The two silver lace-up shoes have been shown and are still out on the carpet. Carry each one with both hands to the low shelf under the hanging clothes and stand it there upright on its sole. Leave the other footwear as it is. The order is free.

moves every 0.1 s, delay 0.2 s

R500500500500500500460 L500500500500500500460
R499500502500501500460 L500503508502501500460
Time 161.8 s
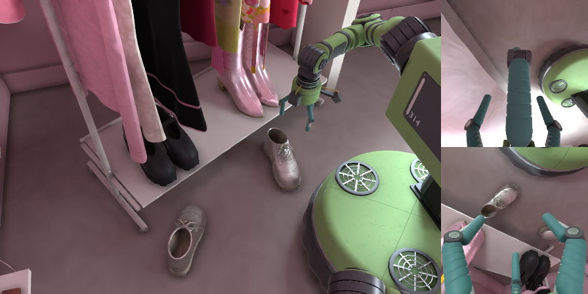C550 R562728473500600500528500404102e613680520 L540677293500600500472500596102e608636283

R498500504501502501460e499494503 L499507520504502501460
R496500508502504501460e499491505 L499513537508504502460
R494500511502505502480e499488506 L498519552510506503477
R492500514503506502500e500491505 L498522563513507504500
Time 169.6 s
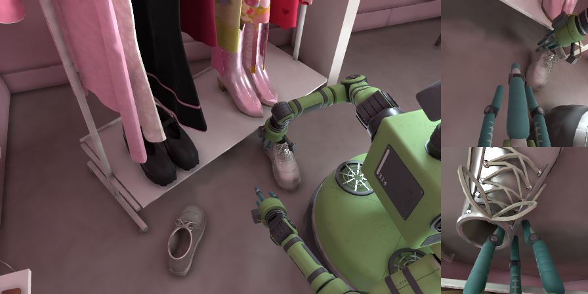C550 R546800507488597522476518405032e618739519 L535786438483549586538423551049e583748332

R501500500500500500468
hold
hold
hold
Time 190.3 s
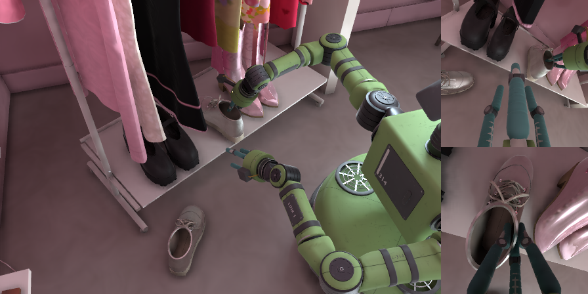C550 R510758516468589532497466594013e591703527 L511741445446548569515424564049e566716340

hold
hold
R500500502501500500529
R501500502
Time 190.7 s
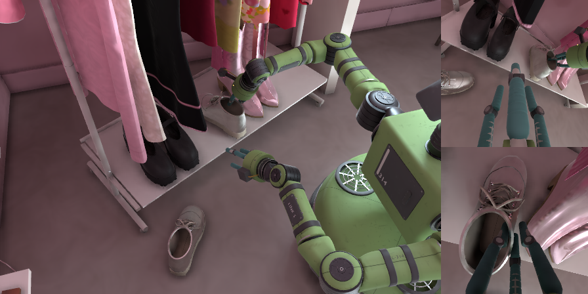C550 R511758523469590532498466594020e595703528 L511741445446548569515424564049e566716340

hold
R501500501500500500500
hold
hold
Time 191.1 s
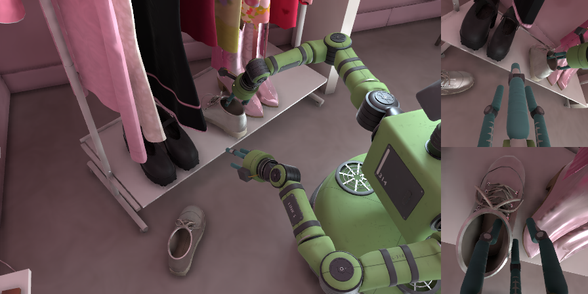C550 R512758523469589533498465594049e595703528 L511741445446548569515424564049e566716340

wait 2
R504489496
R508476492
R513460486499501500500 L500500499
R515452482498503500500 L499502497
R514458479494513501500 L496510487500502499500
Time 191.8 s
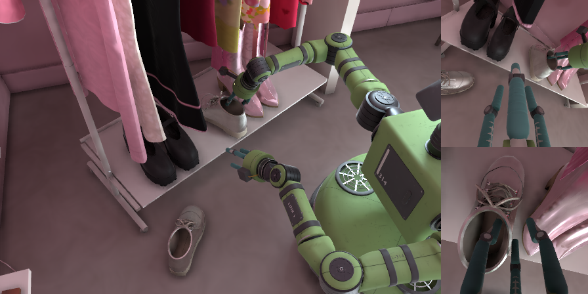C550 R513755523469589533498465594049e596703528 L511741445446548569515424564049e566716340

R510471477489525503500 L493518477500503498500
R504485470485534503500 L490524468500504497500
R500494462483538504500 L489527464500504497500
R496500452483539504500 L488527463500503497500
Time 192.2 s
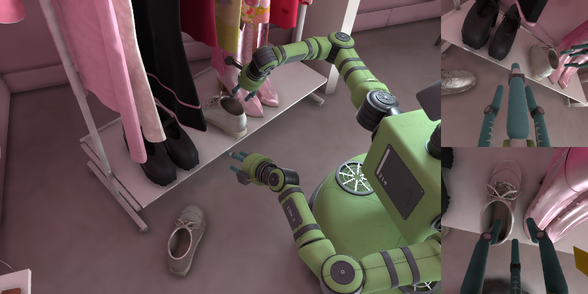C550 R517741516472591530514472595049e594702528 L510745441448548570515424564049e567717336

R493506445483540504500 L488527463499503497500
R490511439483540503500 L489526464e504493481
R487515435484540502500 L489526464500502498500
R485519432484540502500e456492478 L490526465500502499500
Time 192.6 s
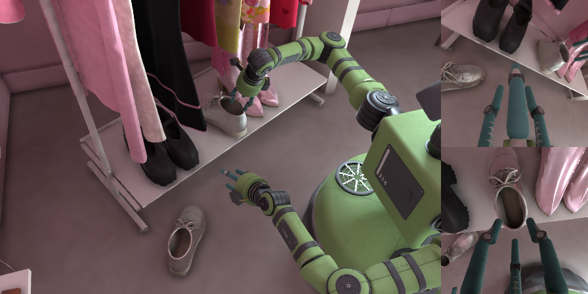C550 R516741503479595524548489587049e586701525 L507752431452550572515424563049e568716330

R483522431485540502500e455493475 L490525465500502499500
R481524431485540501500e455494472 L491524467
R479526432485539500500e456496469 L491524468500501499500
R478527433485538500500e458499467 L492524469
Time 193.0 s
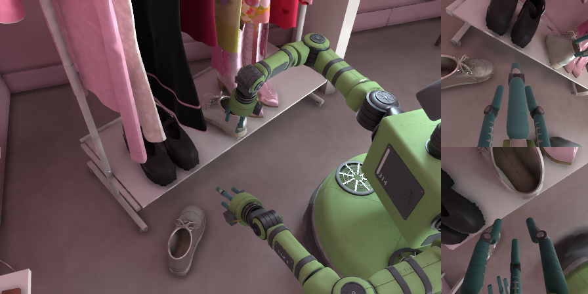C550 R511747479486598514584504554049e569698517 L503761419455551573516424563049e571715323

R477529434486538499500e459503464 L492523469
R476530435486538498500 L493522470500501500500
R474531435486538497500 L493522471
R473532436486539497500 L493522471
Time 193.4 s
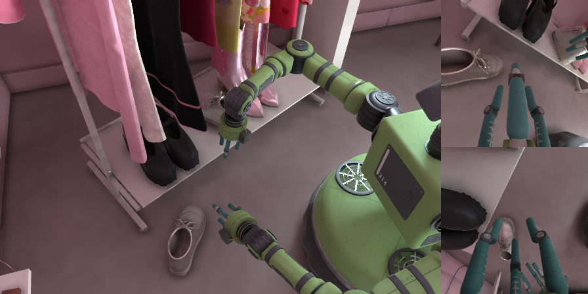C550 R505755461490599505598509520049e559698509 L501768410456551573515424563049e573721320

R472533437486539496500 L493522471
R471534438486540495500 L494522471501500500500
R471534440486540494500 L494522471
R471533442486541493500 L494522471501499501500
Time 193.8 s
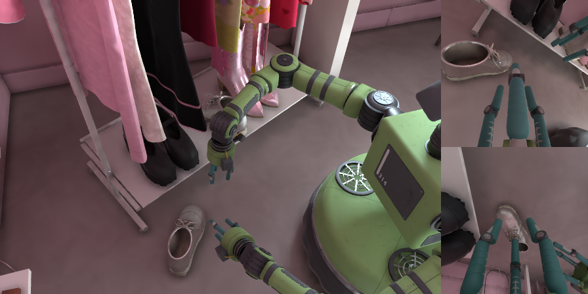C550 R497765441494600494597505477049e547701495 L498775401456551574516424563049e578729317

R472531444486541492500 L494520473
R473529448486540491500 L494519474
R475527452487539491500e489519455 L494518476500499501500
R478523458488535490500 L495516478
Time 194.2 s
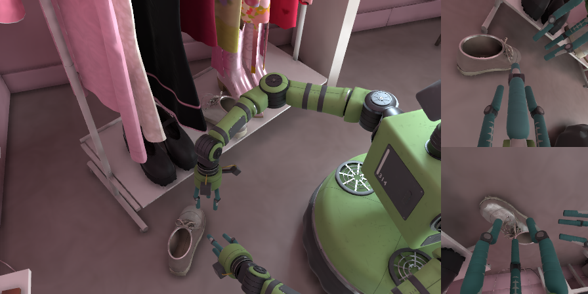C550 R488775422496598482578491438049e540709480 L496781392455550574516423562049e582736317

R481519464490531491500 L496514482501499501500
R485514472491526492500 L497510485
R489510479493520494500 L497508489500499501500
R493506487495513496500 L498505493
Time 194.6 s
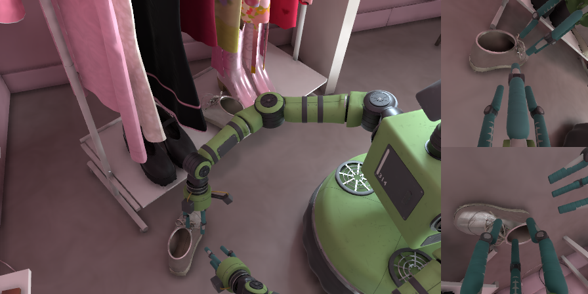C550 R481783408498595470547475415049e537715466 L495787385454550574516423562049e584740317

hold
hold
hold
hold
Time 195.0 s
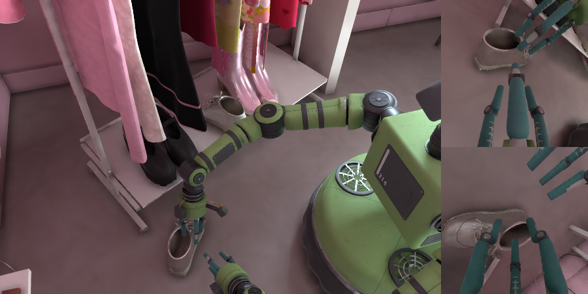C550 R478785402498594465530467410049e536717460 L494789382453549574516423562049e584742318

R500511498
R499523496
R499532494
R499534493
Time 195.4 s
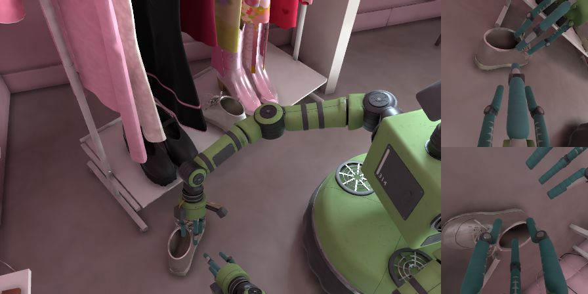C550 R478788402497593464529467410049e537719458 L494789382453549573516423562049e584742318

R499529494
R498524495500500500483
R495515498
R494508500
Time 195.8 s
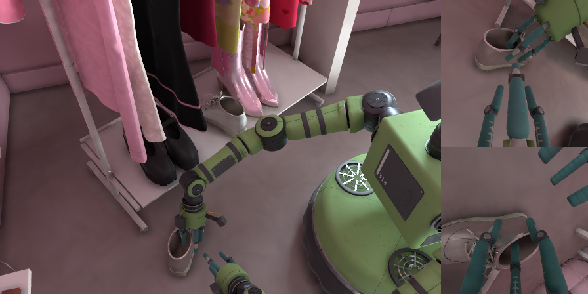C550 R477797400497593464529467410049e538723453 L494789382453549573516423562049e584742318

R494503501
hold
hold
R499500500500500500468
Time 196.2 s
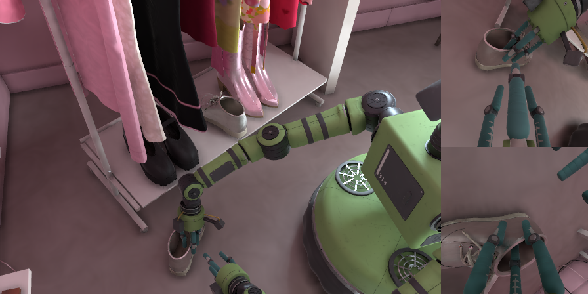C550 R475800400498593464529467410032e539725445 L494789382453549573516423562049e584742318

hold
hold
hold
R500499500
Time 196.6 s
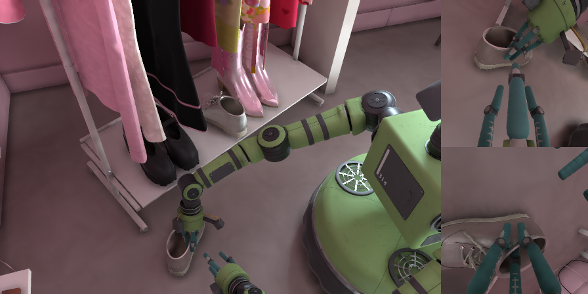C550 R475800400498593464529466410014e539725444 L494789382453549573516423562049e584742318

R499499500500500501500
hold
R499499500
hold
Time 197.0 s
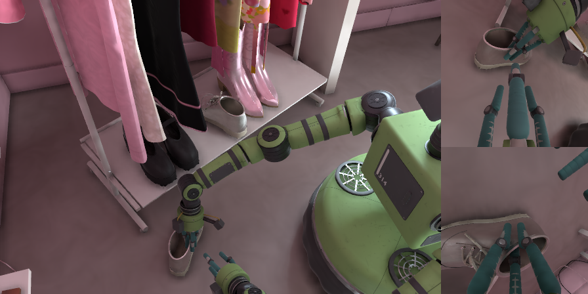C550 R476800400498593464529467410013e539725444 L494789382453549573516423562049e584742318

hold
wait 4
R499498500
hold
hold
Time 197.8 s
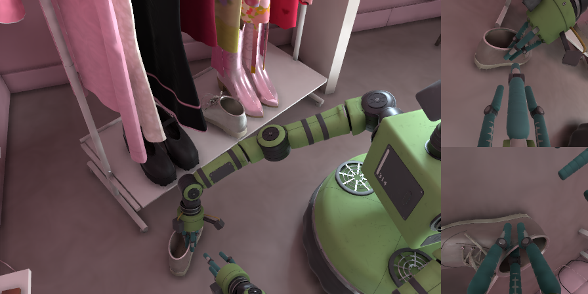C550 R476800400498593464529467410012e539725445 L494789382453549573516423562049e584742318

R506498501500493501500
R515498503501486501500
R526499506501477500500
R534499509501471500500
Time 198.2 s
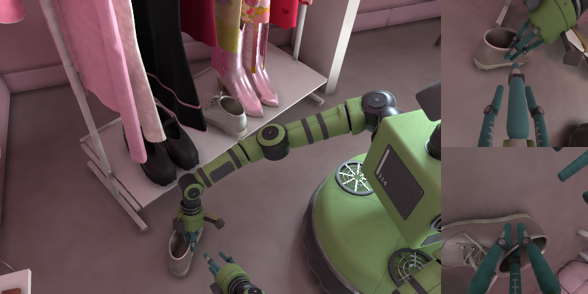C550 R477800400499593464534466412012e539725448 L494789382453549573516423562049e584742318

R539499510500466500500e500497532
R540498510500465500500 L500500499
R538498509500466500500
R533499507501470500500
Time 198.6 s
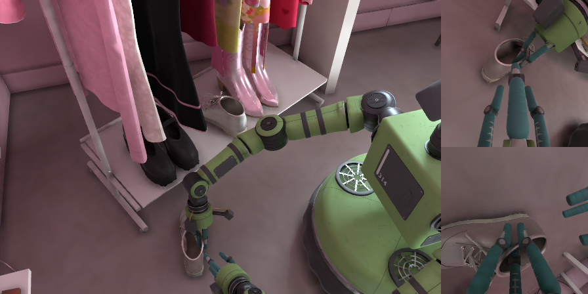C550 R487800402509593465558467426012e538726455 L494789382453549573516423562049e584742318

R527499505501475500500 L501500499
R520499504501480500500
R512498503
R506498502500493501500
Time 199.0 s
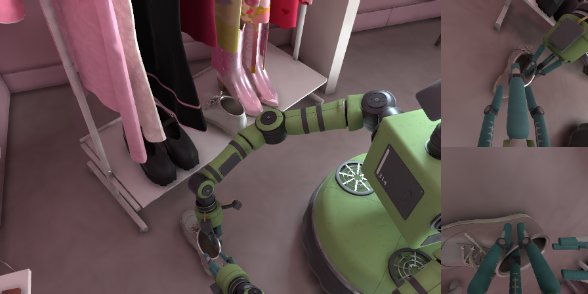C550 R497800404520593470578466448012e539725461 L494789381453549573516423562049e585741318

hold
R500499500500499501500
hold
hold
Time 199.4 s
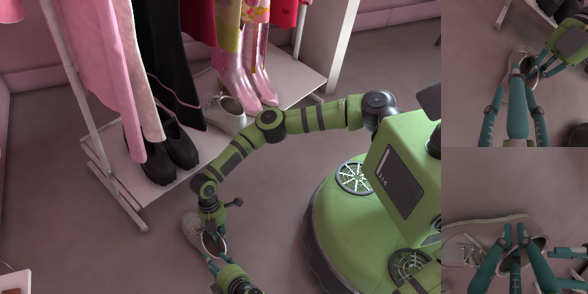C550 R499800405523593472583466455012e539725462 L494789381453549573516423562049e585742318

R499498501500498501528
R499498502500496501500
R500499503500496501500
R502501503501497501500
R501501502507499504500
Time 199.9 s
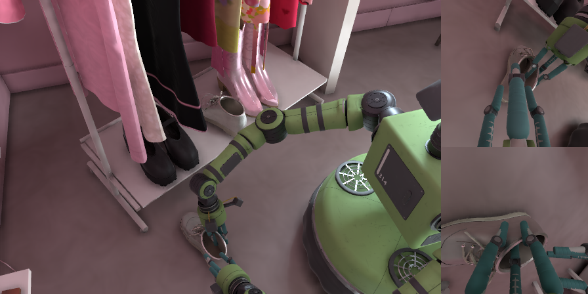C550 R499799405523593473584467457040e539725462 L494789381453549573516423562049e585741318

R500501503513500508500 L499501502
R499500503520500513500 L495507510501498500500
R498500503524500516500e494482487 L490515520501496500500
R498500503525500518500 L484522527500495500500
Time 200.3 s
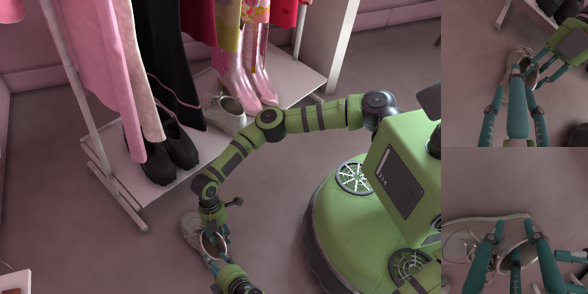C550 R499799406520596478586472456040e538724462 L494789381453549573516423562049e585742318

R497500503524500519500 L481524529
R497499503521500518500 L483522526
R497499503517499517480 L487518521500499500484
R497499501512499512500 L495512515
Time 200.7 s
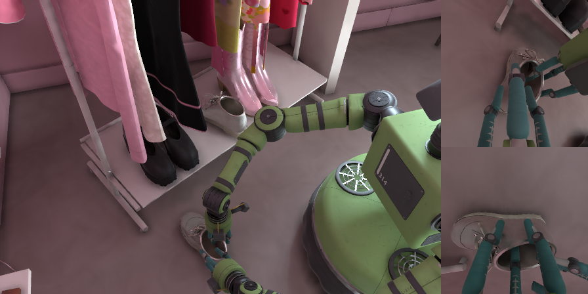C550 R499800407502600504588500453040e537719458 L490794388450549572514423562049e582744327

R497500500507500506462 L501506511500500500460
R498500499503500502500 L503503506500500500467
hold
L504504504
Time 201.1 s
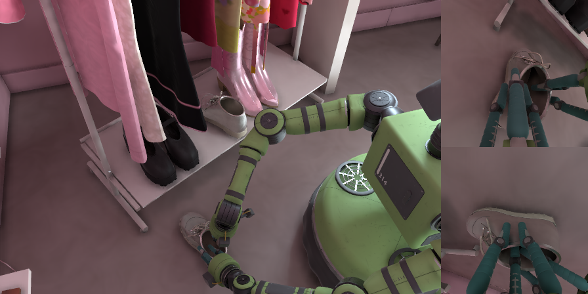C550 R498799408488597520587520455015e536717453 L487798393449548571514423562023e579745338

hold
hold
hold
R499499499498499501500
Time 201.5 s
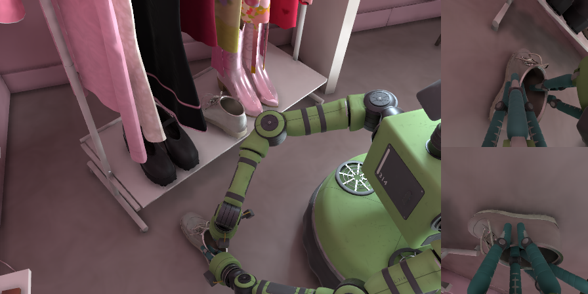C550 R498799408488597522586521454012e536717452 L488798394450548572514422561012e580745337

hold
hold
hold
hold
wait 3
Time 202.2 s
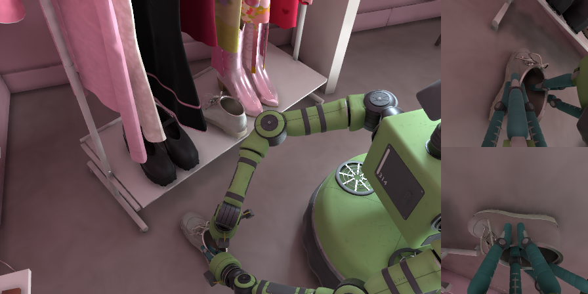C550 R498799408488597521586521454012e536717452 L488798394450548572514422561013e579745337

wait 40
R500490499498502502500 L500492500500498498500
R501478499498505503500 L501479499502496496500e499489474
R504461497498505504500e496476514 L504461498502496496500
R508447497498504504500e495468515 L508447497502496498500
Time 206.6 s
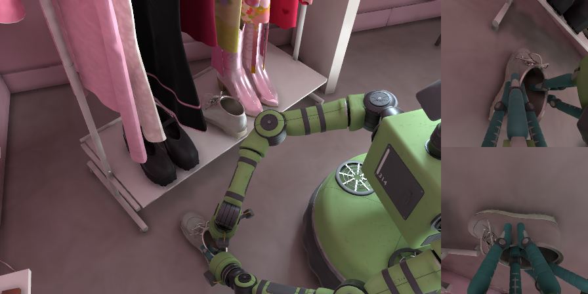C550 R498799408488597520586520453012e536717452 L488798395450549572513422562013e580745337

R514439497 L514438497
R519434498499502503500 L519433498
R524432499499503503500 L523431500502499499500
R527432502500505502500 L526431503503501500500
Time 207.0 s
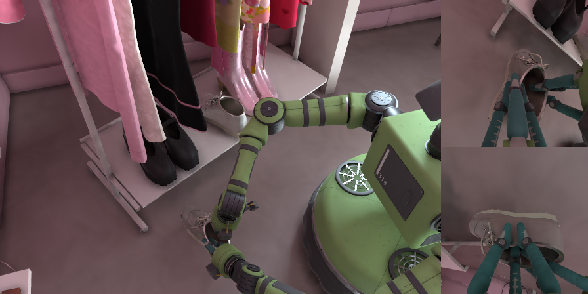C550 R500783407486597519584522451012e535709457 L490782394449549570511422562013e579737323

R531433506500507502500e503464518 L529433508503504499500
R534436512500510502500e505465521 L531436515502506499500
R537441522499513502500e508467529 L532441526502509499500
R538449532499515501500 L532448537502512499500
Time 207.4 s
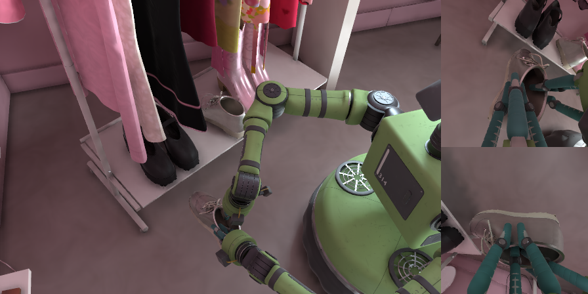C550 R509762407485597520582523448013e535698462 L498761395451549572513422561013e579720310

R535462544500516501500 L529461550502513498500e487480515
R529474554500516500500 L523474560502512498500e481488528
R519488563500513500500 L515488568502509498500e476492541
R510498568 L508498571502505498500e474493550
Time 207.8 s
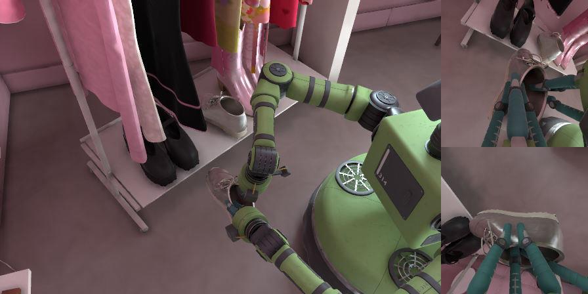C550 R520747418488597521574523437013e538689472 L508746406461549578521422559013e577710309

R501506570500504500500 L501506571502500498500
R494510571500499500500 L495510570502496498500
R487512570500495500500 L490512567502491498500
R483513569500492501500 L487514565502488498500
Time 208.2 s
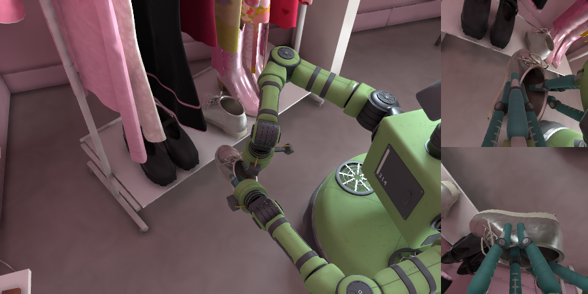C550 R523746438491597522570522432013e545690491 L510745428467549581524422557013e569708323

R480513564500489501500 L485513559502485498500
R478512560500488501500 L484512555502484498500
R477510553500487501500 L483510548502484498500
R477509548500487501500 L484508543502483498500
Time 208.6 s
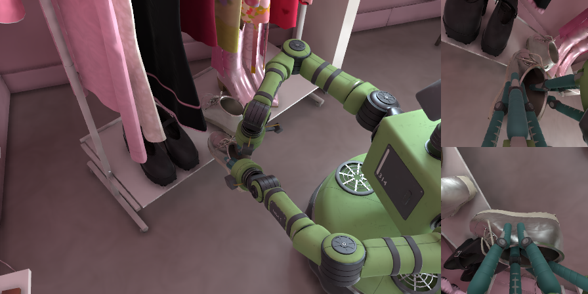C550 R517751459490597521578521441013e557695507 L506750448459549577517422560013e564702344

R480507539499488501500 L486507534502485499500
R483505531499490501500 L489505527502486499500
R488503521499494502500 L492503518
L496501510503494499500
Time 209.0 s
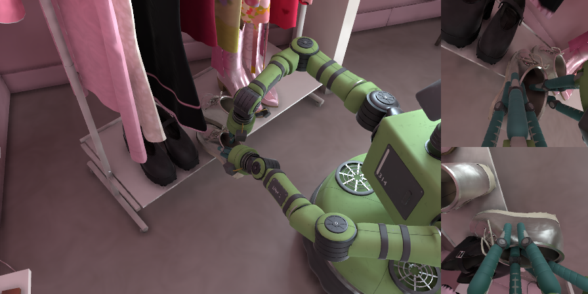C550 R510754475487597520587521455012e566698515 L501753462447550568506422562013e565710363

hold
hold
R499500501499502501500
hold
